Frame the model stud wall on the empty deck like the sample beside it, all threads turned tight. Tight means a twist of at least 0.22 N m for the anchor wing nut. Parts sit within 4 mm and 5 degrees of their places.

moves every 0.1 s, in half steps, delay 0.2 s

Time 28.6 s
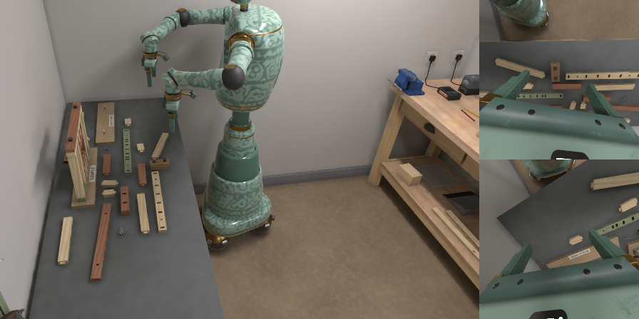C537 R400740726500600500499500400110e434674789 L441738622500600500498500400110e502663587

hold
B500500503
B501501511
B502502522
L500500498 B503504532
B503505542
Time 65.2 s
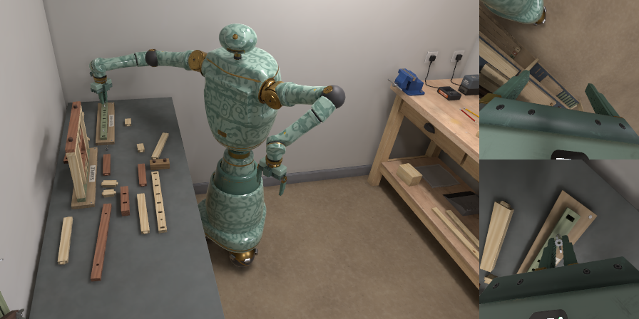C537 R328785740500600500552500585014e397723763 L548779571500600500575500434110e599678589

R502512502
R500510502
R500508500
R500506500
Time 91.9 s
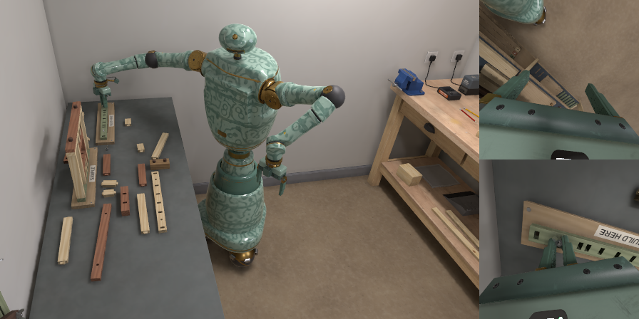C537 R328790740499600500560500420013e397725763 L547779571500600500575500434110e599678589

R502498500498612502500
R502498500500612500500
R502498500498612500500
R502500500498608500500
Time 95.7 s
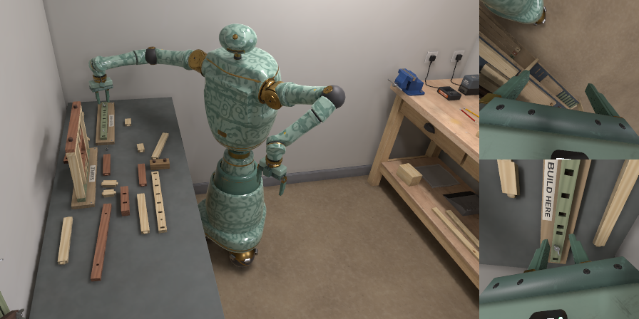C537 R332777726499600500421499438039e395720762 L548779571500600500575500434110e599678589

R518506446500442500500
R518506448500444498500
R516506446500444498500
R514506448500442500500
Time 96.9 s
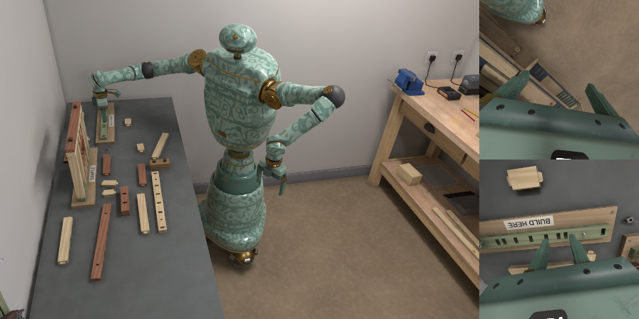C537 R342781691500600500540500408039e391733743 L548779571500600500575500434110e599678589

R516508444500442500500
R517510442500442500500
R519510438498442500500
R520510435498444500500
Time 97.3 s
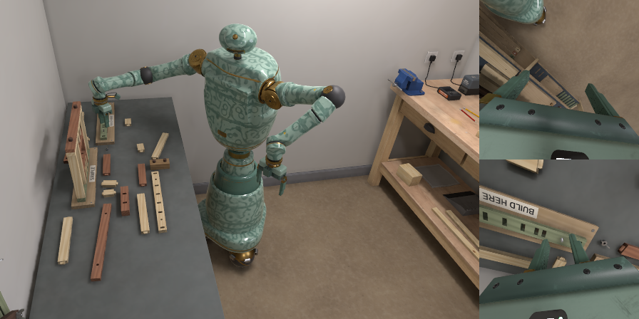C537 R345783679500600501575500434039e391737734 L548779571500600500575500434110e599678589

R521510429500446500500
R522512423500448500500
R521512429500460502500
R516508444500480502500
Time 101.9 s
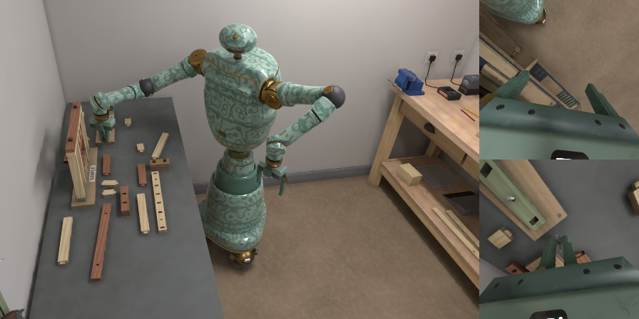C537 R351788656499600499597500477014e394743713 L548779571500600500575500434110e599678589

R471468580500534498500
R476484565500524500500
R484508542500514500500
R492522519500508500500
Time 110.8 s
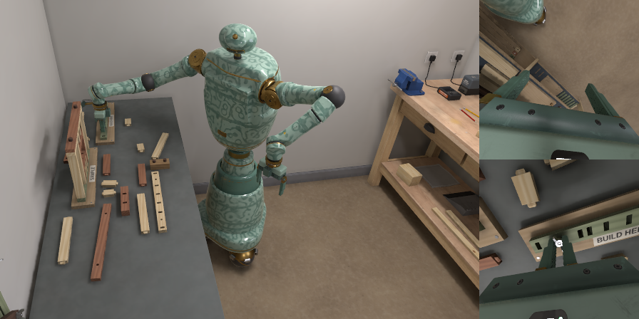C537 R343789678499600499496501600013e394744730 L547779571500600500575500434110e599678589

R502498500498610498500
R502498498498610500500
R502498498498610500500
R502498498498610500500
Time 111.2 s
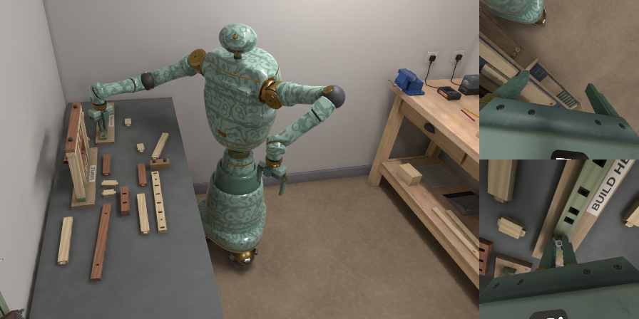C537 R343789678499600499571501571013e393742731 L548779571500600500575500434110e599678589

R502498498498612500500e500500500
R500498498498612500500
R500498498498610500500
R500498498498610500500
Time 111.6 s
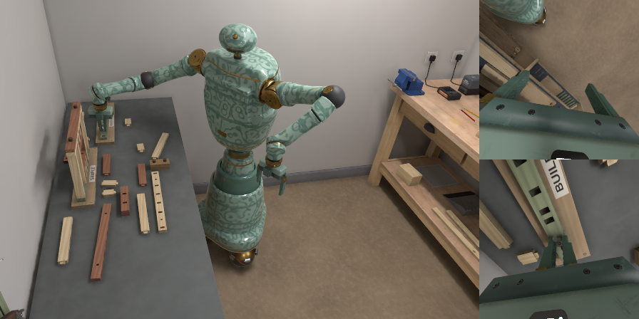C537 R343789678499600499600501496013e393741731 L547779571500600500575500434110e599678589

R500498498498612500500
R500498498498612500500
R500498500498610500500
R500498500498610500500
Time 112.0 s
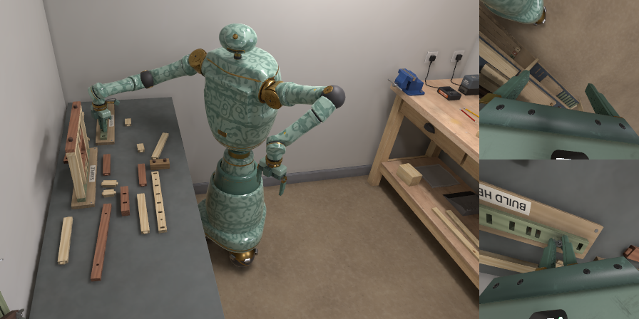C537 R343789678499600500564500423013e392740732 L548779571500600500575500434110e599678589

R500498500498610502500
R500498500498612502500
R500498500498612500500
R500498500498610500500e500500500
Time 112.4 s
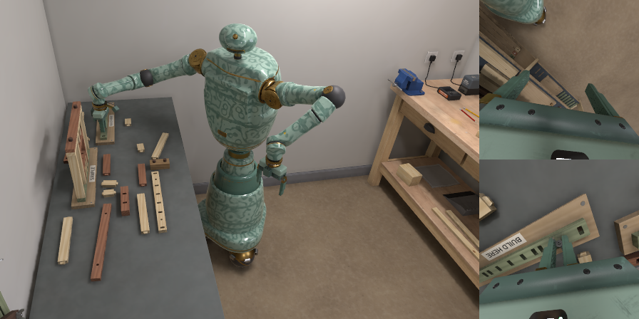C537 R343789678499600499488499401013e392738732 L548779571500600500575500434110e599678589

R500498500498610500500
R500498500498610500500
R500498500498604500500
R500498500500566500500
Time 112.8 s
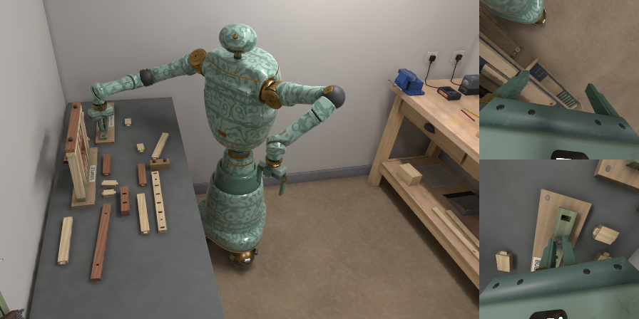C537 R343789678500600499419499442013e391738733 L548779571500600500575500434110e600678589

hold
hold
hold
R500498502500488500529
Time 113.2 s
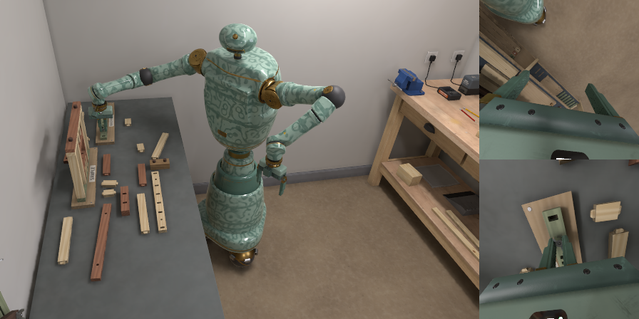C537 R343789677500600499403499478013e391737733 L548779571500600500575500434110e599678589

R500498502500472500500
R500498500500438502500
R502500500500406502500
R502500500500392500500
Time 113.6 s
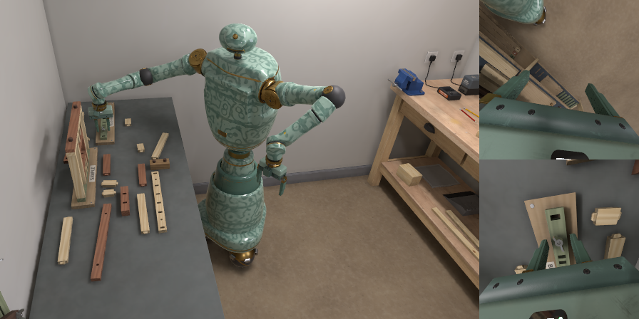C537 R343789678499600499407499463042e391737733 L548779571500600500575500434110e600678589

R500500500502390500500
R500500500502390500500
R500498500502390500500
R502498500500390500500
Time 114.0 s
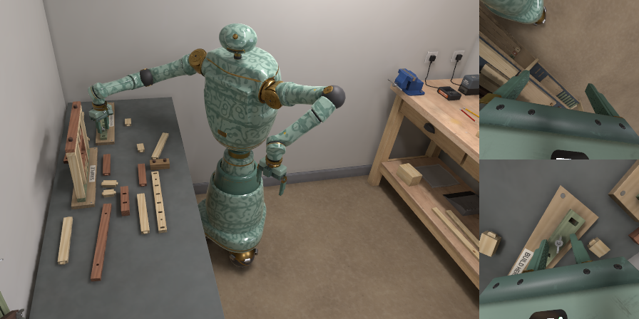C537 R343789677499600499462499408042e391738733 L548779571500600500575500434110e600678589

R502500500500390500500
R500500502502390500500e505512497
R500500502502390502500
R500500500500390500500
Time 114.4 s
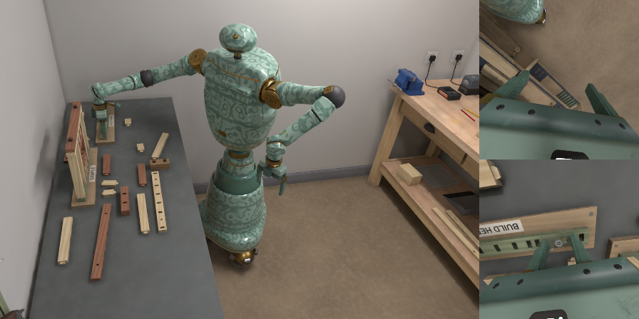C537 R343789677500600499542499409042e392739732 L548779571500600500575500434110e599678589

R500498500500390500500
R502498500502390500500
R502500500502390502500
R500500500500390502500
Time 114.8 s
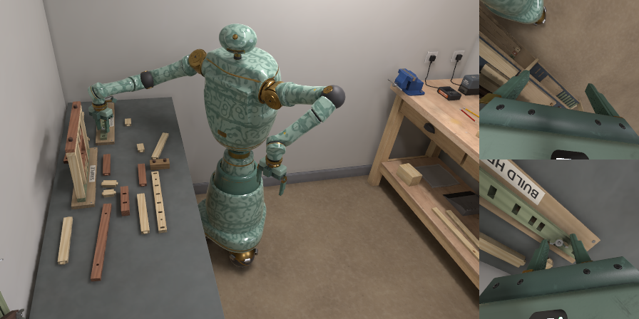C537 R343789678500600499595500469042e392741732 L548779571500600500575500434110e599677589

R500498500500390500500
R500498500502390500500
R500498500502390502500
R500500502500390502500
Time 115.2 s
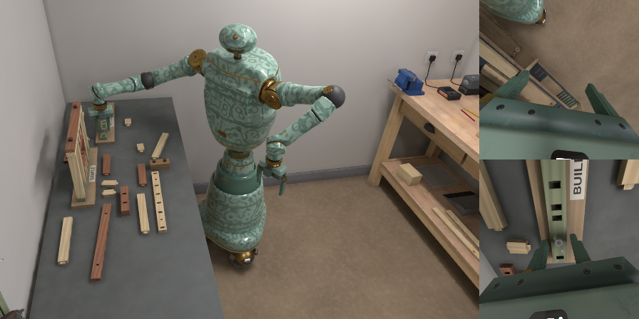C537 R343789677500600499587501549042e393742731 L548779571500600500575500434110e599678589

R500500502500390500500e505510493
R500500500502390500500
R502500500502390500500
R502498500502390500500
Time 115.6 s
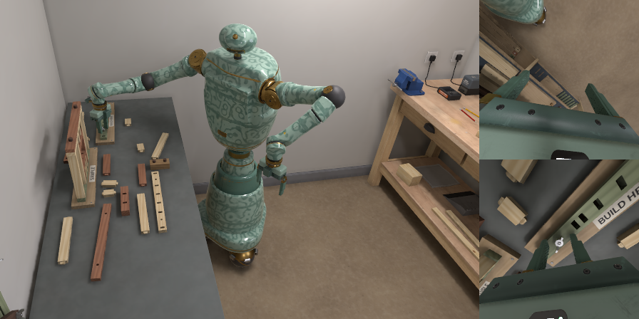C537 R343789678500600498523502597042e393743730 L548779571500600500575500434110e599678589

R500498500500390502500
R500500500500390502500
R500500502500390500500
R500498500502390500500
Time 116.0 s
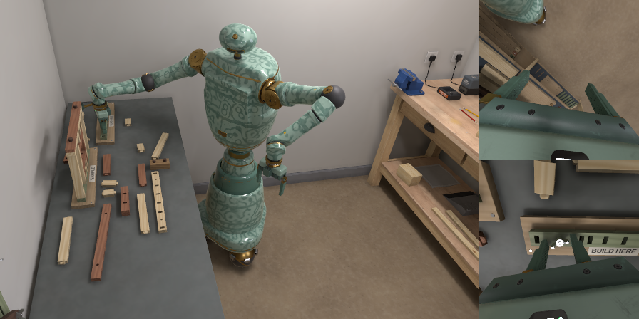C537 R343789677499600499444501583042e394744730 L548779571500600500575500434110e599678589

R500498500502396500460
R502498500500430500460
R502500500498470500468
R502500500500504500500
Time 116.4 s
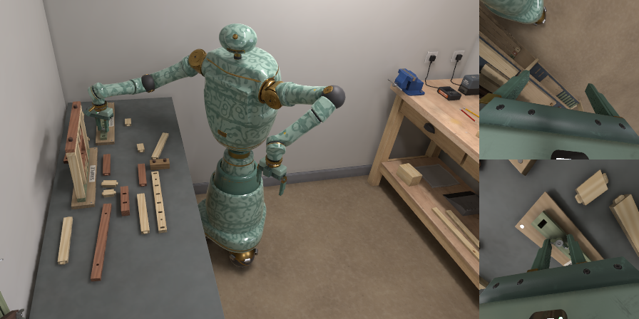C537 R343789677499600499402500521018e394744729 L548779571500600500575500434110e599678589

R500500500500532500500
R500500500500566500500e502504498
R500500500498596500500
R502500500498608500500
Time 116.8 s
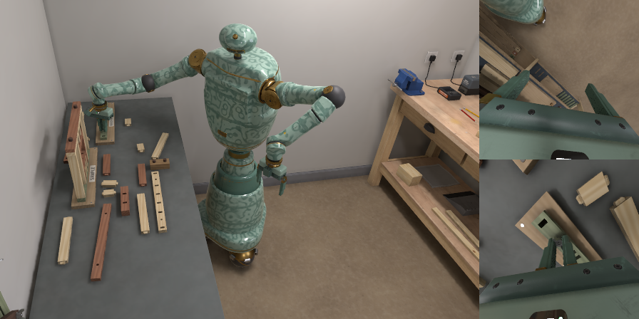C537 R343789678499600499405500531013e394744729 L548779571500600500575500434110e599678589

R502500500498610500500
R502500500498610500500
R502500500498610498500
R502500500498612498500
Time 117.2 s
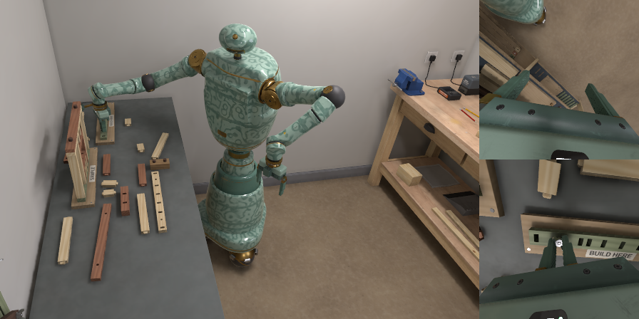C537 R343789678499600499456501590013e394744730 L548779571500600500575500434110e599678589

R502500500500612498500
R502500500500610500500
R502500500498610500500e500500500
R502500498498610500500
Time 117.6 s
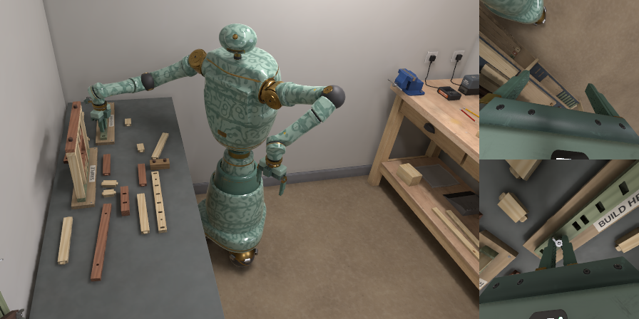C537 R343789678499600499536501593013e393743730 L548779571500600500575500434110e599678589

R502500498498610500500
R502500498498612500500
R500500498498612500500
R500500498498610500500
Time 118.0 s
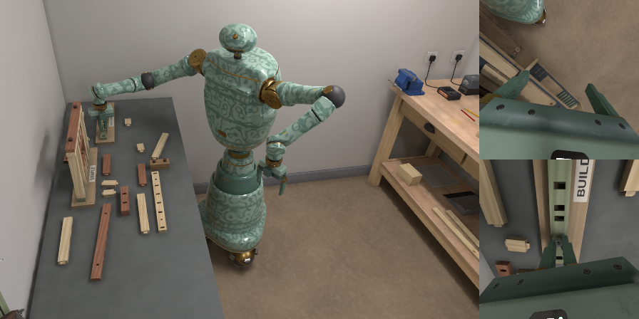C537 R343789678499600499593501537013e393742731 L548779571500600500575500434110e599678589

R500500498498610500500
R500500498496610499500
R500500498496612499500
R500500500498612500500
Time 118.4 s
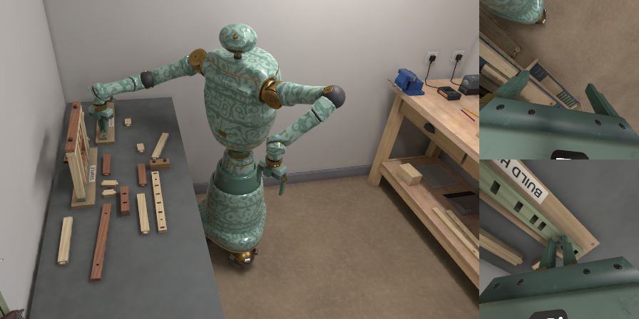C537 R343789678499600500590501456013e392741731 L548779571500600500575500434110e599678589

R500500500498610500500
R500500500498610500500e500500502
R500500500498610500500
R500500500498610500500
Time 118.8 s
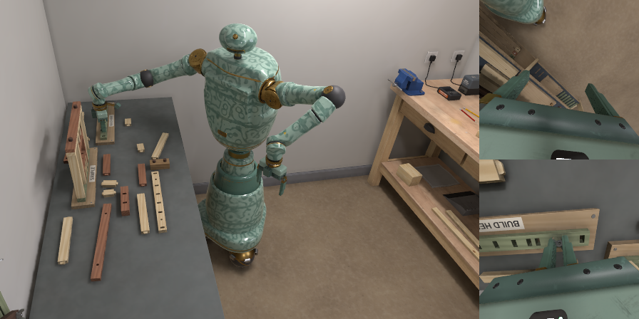C537 R343789678499600499529500404013e392739732 L548779571500600500575500434110e599678589

R500500500498612500500
R500500500498612500500
R500500500498610500500
R500500500498610500500
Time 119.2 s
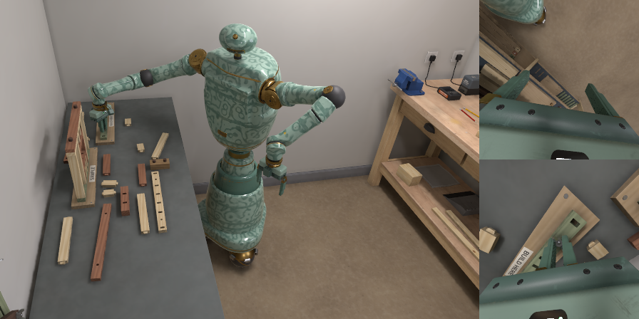C537 R343790678499600499449499414013e392738732 L548779571500600500575500434110e599678589

R500500500498604500500
R500498500500566500500
R500498500500524500500
hold
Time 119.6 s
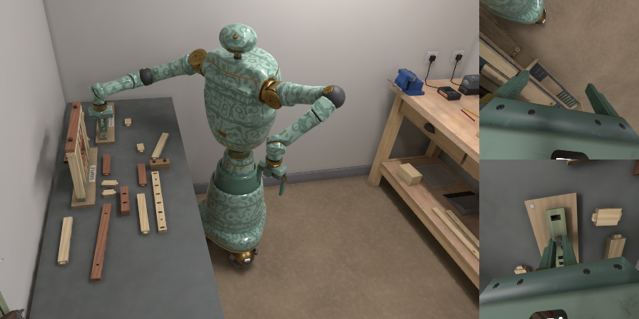C537 R343790677499600499404499474013e391737733 L548779571500600500575500434110e599678589

hold
R500498500500488500529
R500498500500470500500
R500498500500438500500
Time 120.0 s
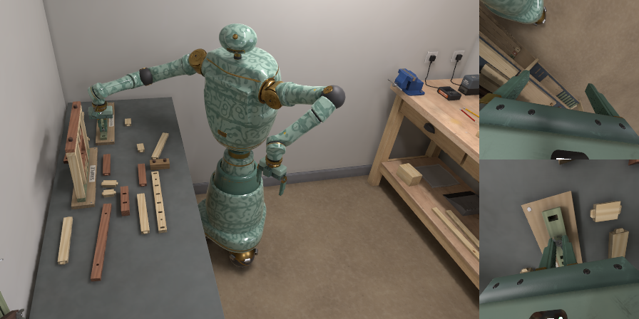C537 R343790677499600499403499477013e391737733 L548779571500600500575500434110e599678589

R502500502500408500500
R502500502500392502500
R500500502500390502500e505512497
R500498500502390500500
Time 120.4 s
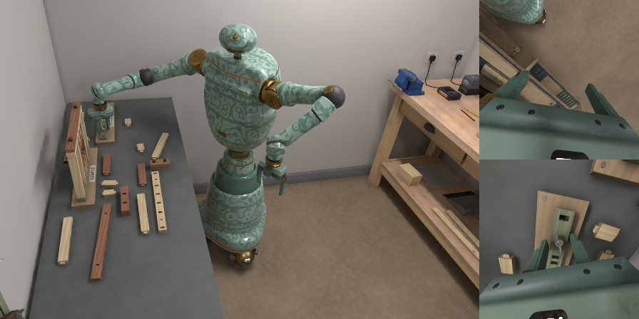C537 R343789678500600499428499431042e391737733 L548779571500600500575500434110e599678589

R502500500502390500500
R500500500502390500500
R500500500502390500500
R500498500500390500500
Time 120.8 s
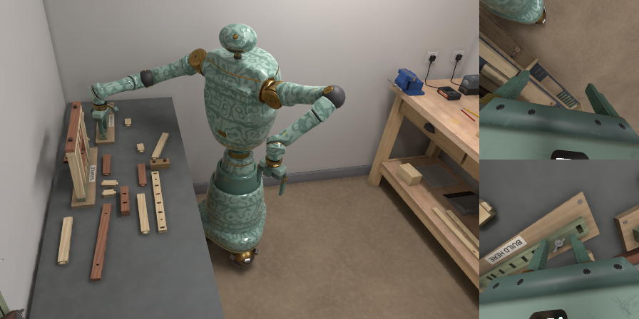C537 R343789678499600499502499400042e392739732 L548779571500600500575500434110e600678589

R500500500500390500500
R500500500500390500500
R502500500502390500500
R502498500502390502500
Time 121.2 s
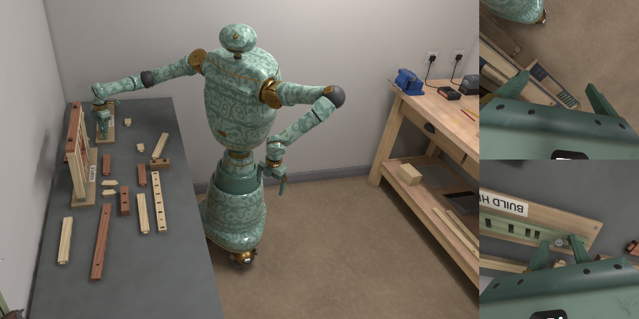C537 R343790677500600499574499433042e392740732 L548779571500600500575500434110e599678589

R500498500500390502500
R500500502500390500500e505512497
R500500502502388500500
R500500500502388500500
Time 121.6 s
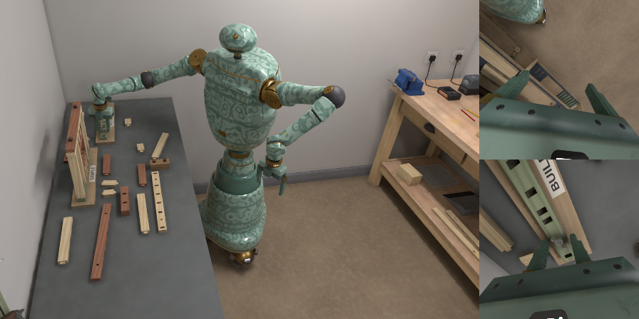C537 R343789678499600498600501509042e393741731 L548779571500600500575500434110e599678589

R500498500500390502500
R502498500500390502500
R502498500502390500500
R500500500502390500500
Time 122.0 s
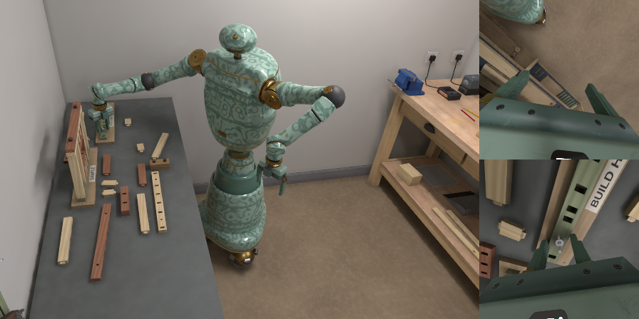C537 R343789678499600498560502580042e393743731 L548779571500600500575500434110e599677589

R500500500500390500500
R502500500500390500500
R500498502500390502500
R500498502500390502500
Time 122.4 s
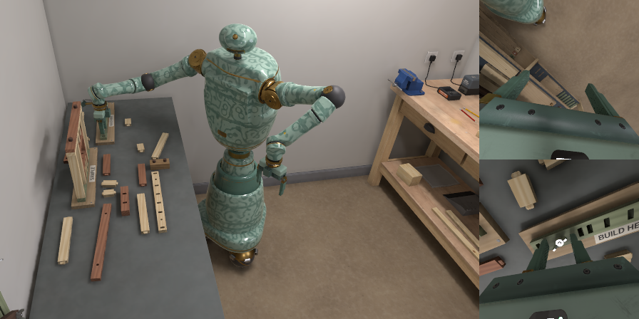C537 R343790677500600499482501598042e393743730 L548779571500600500575500434110e599678589

R500500500502390500500
R500500500502390500500e504510491
R500498500500396500460
R502500500500430500460
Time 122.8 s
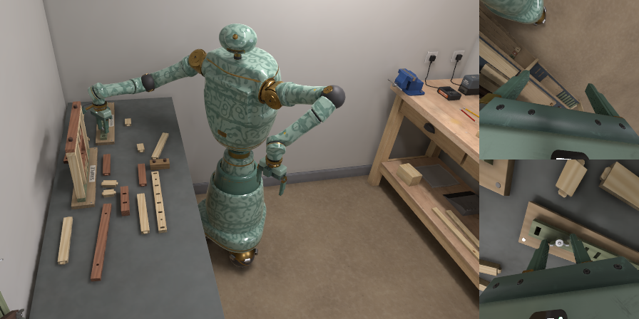C537 R343790677499600499416500554042e394744730 L548779571500600500575500434110e599678589

R500498500500470500460
R502498500500504500500
R502498500500532500500
R502498500500568500500
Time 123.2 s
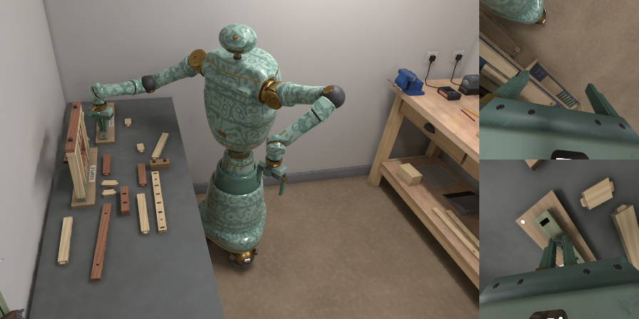C537 R343790677500600499401500515013e394745729 L548779571500600500575500434110e599677589

R502500500498596500500
R502500500498608500500
R502500500500610500500
R502500500500612500500
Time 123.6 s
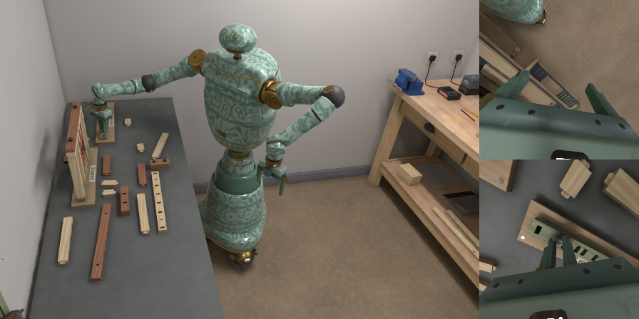C537 R343790678499600498423500564013e394745729 L548779571500600500575500434110e599677589

R502500500498612500500
R502500500498612500500e500500500
R502498500498610498500
R502498500498610498500
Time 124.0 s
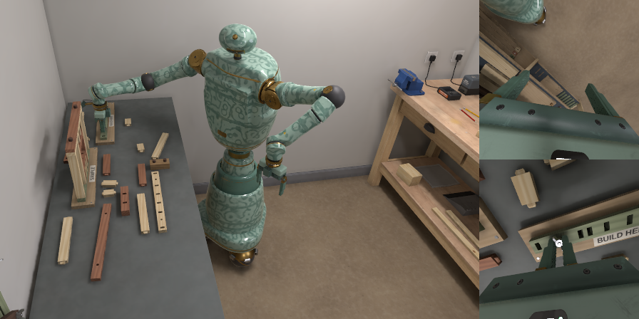C537 R343790678499600499496501600013e393743730 L548779571500600500575500434110e599678589

R502498498498610500500
R502498498498610500500
R502498498498612500500
R502498498498612500500
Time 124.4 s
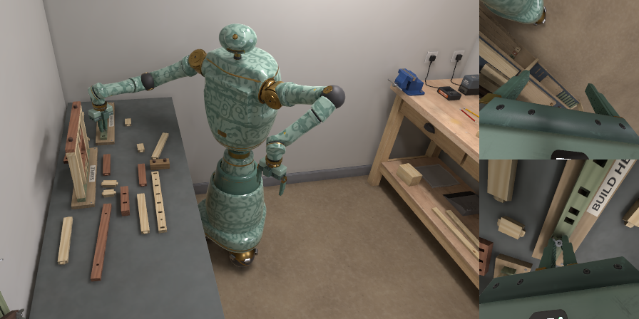C537 R343790678499600499570501571013e393743731 L548779571500600500575500434110e599678589

R502498498498610500500
R500498498498610500500e500500500
R500498498498610500500
R500498498498610500500
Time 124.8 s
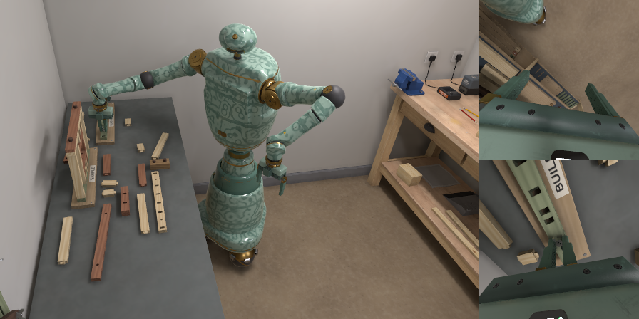C537 R343790678499600499600501496013e393741732 L548779571500600500575500434110e599678589

R500498498496612499500
R500498498496612499500
R500498498498610500500
R500498500498610500500
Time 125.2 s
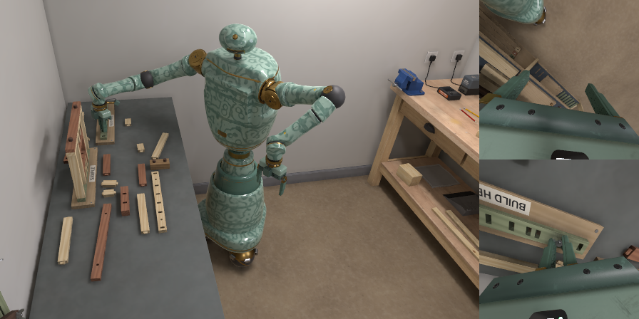C537 R343790678499600499564500424013e392740732 L548779571500600500575500434110e599677589

R500498500498612500500
R500498500498612500500
R500498500498610500500e500500498
R500498500498610500500
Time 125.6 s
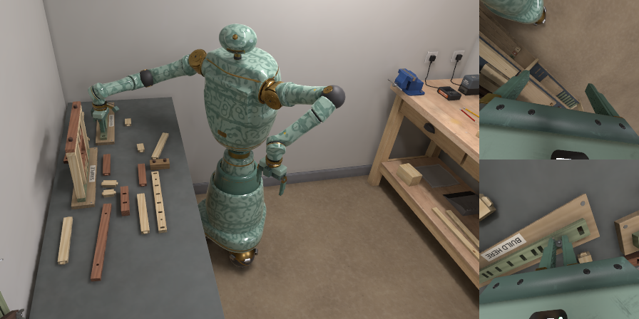C537 R343790678499600499487499401013e392739733 L548779571500600500575500434110e599678589

R500498500498610500500
R500498500500610500500
R500498500500604500500
R500498500500566500500
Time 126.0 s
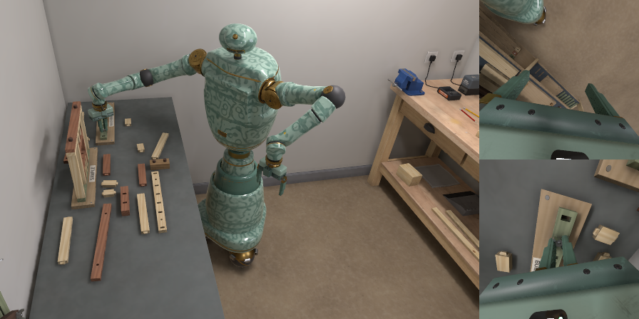C537 R343790677500600499419499442013e391738733 L548779571500600500575500434110e599678589

hold
hold
hold
R500498502500488500529
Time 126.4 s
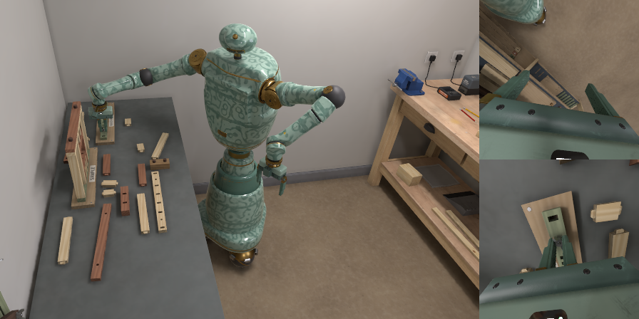C537 R343790677500600499403499478013e391737733 L548779571500600500575500434110e599678589

R500498502500472500500
R502500500500442500500
R502500500500416500500
R500500500500402500500
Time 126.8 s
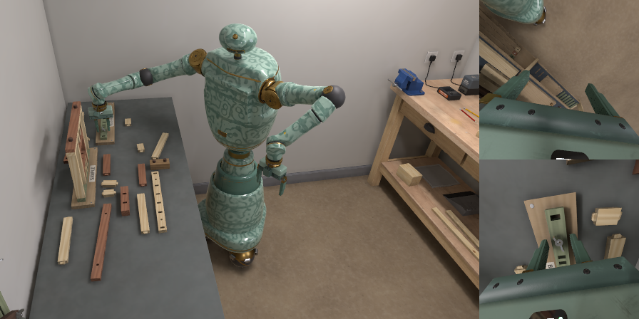C537 R343790678499600499407499463042e391737733 L548779571500600500575500434110e599678589

R500500500500400500500
R500500500500400502500
R500498500500400502500
R502498502502400500500
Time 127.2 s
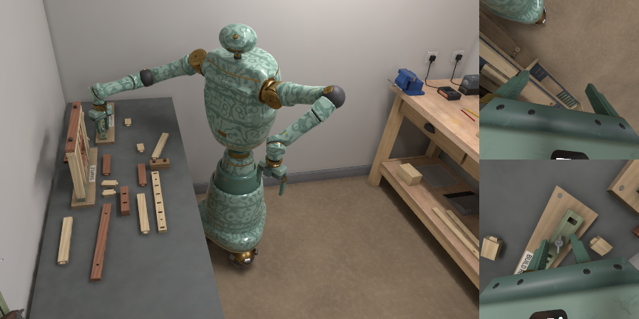C537 R343790678500600499455499411042e391738732 L548779571500600500575500434110e599678589

R502500500502398500500
R500500500500398500500
R500498500500400500500e505512495
R500498500502400500500
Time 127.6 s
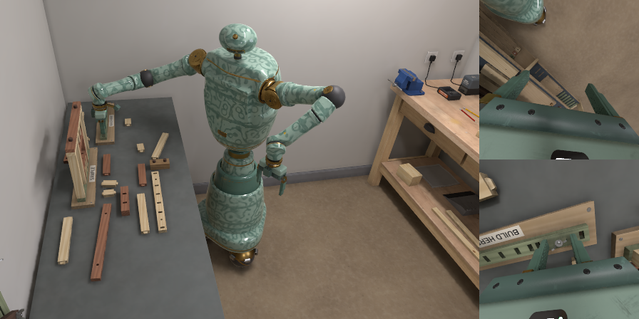C537 R343790677499600499528499404042e392739732 L548779571500600500575500434110e599678589

R500500500502400502500
R500500500500400502500
R502500502500406500460
R502498500502436500460
